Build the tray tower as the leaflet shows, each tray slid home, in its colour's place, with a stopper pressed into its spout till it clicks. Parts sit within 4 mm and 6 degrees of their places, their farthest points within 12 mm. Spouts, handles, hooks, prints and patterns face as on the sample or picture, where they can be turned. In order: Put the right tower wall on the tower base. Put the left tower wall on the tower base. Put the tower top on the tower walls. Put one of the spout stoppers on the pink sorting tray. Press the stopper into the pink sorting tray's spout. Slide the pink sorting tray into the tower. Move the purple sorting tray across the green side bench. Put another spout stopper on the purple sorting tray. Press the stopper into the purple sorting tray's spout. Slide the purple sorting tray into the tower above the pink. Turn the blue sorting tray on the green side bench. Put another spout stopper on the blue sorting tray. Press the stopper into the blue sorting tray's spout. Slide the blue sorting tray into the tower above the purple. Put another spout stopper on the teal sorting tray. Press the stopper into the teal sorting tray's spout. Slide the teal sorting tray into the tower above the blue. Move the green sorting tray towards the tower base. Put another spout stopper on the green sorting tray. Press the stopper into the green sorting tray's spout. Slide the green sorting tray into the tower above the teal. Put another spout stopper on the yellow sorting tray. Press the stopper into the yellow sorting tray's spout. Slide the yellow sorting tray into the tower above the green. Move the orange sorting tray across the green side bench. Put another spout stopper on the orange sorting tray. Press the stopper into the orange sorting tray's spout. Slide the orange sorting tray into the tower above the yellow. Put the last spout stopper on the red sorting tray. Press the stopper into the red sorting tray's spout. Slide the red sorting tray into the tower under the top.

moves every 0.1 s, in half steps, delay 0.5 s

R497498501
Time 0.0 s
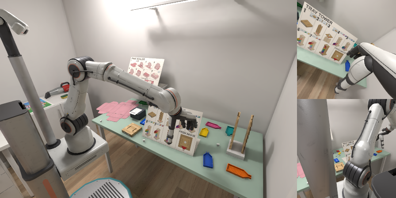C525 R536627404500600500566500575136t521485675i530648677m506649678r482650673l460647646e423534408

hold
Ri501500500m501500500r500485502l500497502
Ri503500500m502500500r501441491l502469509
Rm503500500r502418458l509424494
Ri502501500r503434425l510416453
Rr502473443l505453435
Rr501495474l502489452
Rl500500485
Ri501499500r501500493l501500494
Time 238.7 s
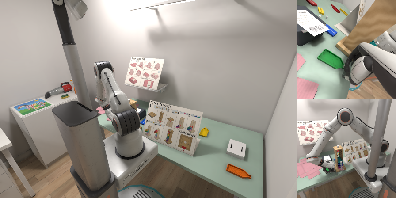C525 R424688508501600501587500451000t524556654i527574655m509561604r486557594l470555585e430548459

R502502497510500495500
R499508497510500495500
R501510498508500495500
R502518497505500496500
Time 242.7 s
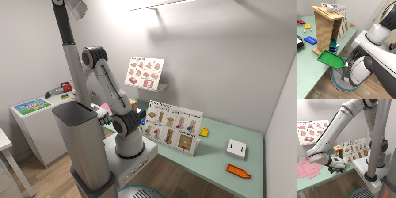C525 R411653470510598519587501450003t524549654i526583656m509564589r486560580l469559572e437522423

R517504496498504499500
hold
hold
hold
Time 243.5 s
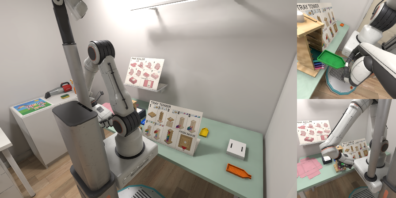C525 R425651460514598517578499438003t524549654i526583656m509564589r486560580l469559572e445519419

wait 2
R510502506500502500500
R515504514499504502500
R515502517
R514500516499502502500
R513500513
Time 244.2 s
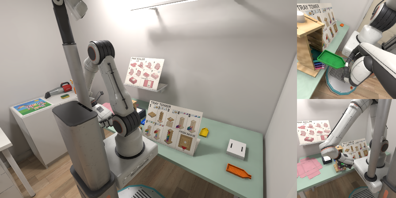C525 R425651460514598517578499438003t524549654i526583656m509564589r486560580l469559572e445519419

R511500512
R511500509
R509500508
R507498504
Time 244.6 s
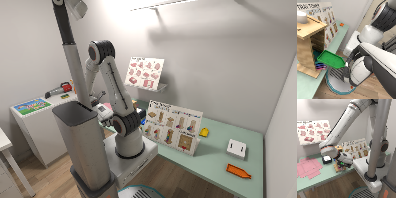C525 R428652463514598516577499436003t524549654i526583656m509564589r486560580l469559572e446519420

hold
hold
hold
R512500515
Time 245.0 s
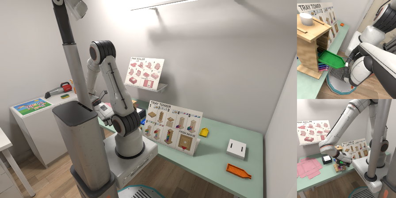C525 R430652466513598515577500436003t524549654i526583656m509564589r486560580l469559572e446519421

R524502529
R534502540
R536502544
R534502540
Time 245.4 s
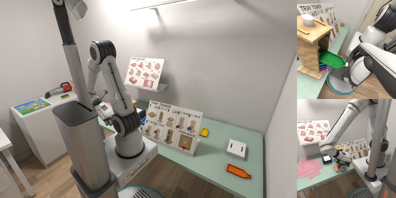C525 R430652466513598515577500436003t524549654i526583656m509564589r486560580l469559572e446519421

R527500529
R521500520
R514500516500500500500t502510496i502490496
R509500508t501504499i501496499
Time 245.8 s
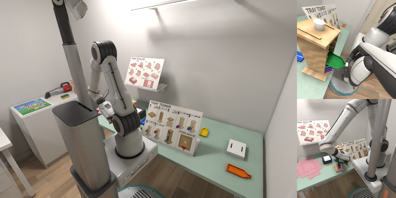C525 R436653473513598515577499436003t524549654i526583656m509564589r486560580l469559572e447520424

R505500503t500499500i500501500
Rt500499500
Rt500498499i500502499
Rt500498499i500502499
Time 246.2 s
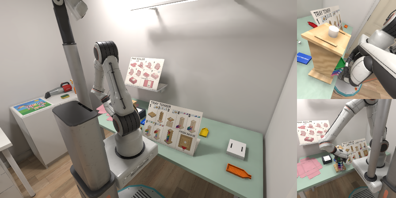C525 R441653480513598515577500436003t524549654i526583656m509564589r486560580l469559572e448520427

Rt500495500i499506500m500499502r500499502l500499502
Rm500499508r500496504
Rt500498501m500497510r500498508l500499506
R497498493t500498501i500502500m500499510r500499506l502496506
R488498481i500502500m500500507r500500504l501498507
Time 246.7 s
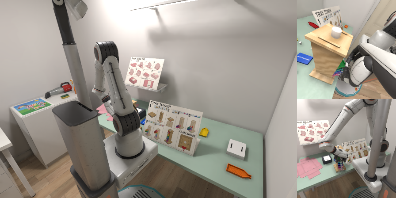C525 R441653481513598515577499436006t524547654i526585656m509564589r486560580l469559572e448520428

R477494469m500500503r500500503l501499506
R469488459m500500503r500500503
R471472460r500500503
R479446470499496502500r500500503l500500501
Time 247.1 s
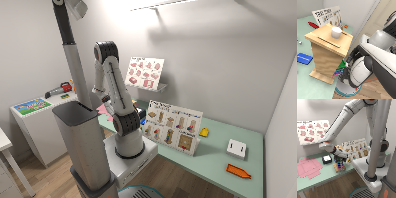C525 R441653480513598515577499436012t524543654i525591657m509561599r486557586l469558577e448520427

R490424486496494502500r500500503
R499406506495492504500
R507402526495490504500
R515404540494488501500
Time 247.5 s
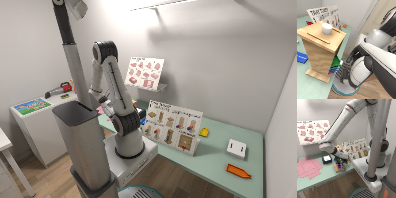C525 R436651473514598515577499436014t524541655i525593657m509561604r486557591l470555584e448519422

R521412553494486501500
R527422566496484500500
R532434577497482501500
R533448587497480501500
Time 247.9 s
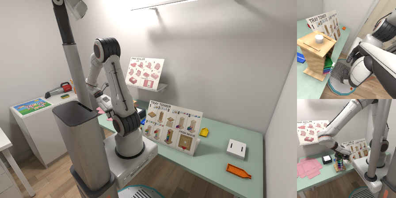C525 R433633472510599514580500440015t524541655i525593657m509561605r486557594l469555584e457516413

R538462594496476500500
R540480598497474501500
R544498599498474499500
R548512596498472499500
